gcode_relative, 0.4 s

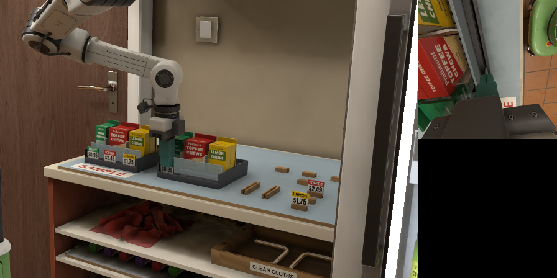R 603 25 56, 6 0 -100, -100 0 -6, 2. Base. Camera -579 -747 436, 85 47 -22, 49 -87 4

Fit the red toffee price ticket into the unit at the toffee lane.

G91 G1 X0.0 Y0.0 Z0.0 A0.0 B0.0 C0.0 S16.8
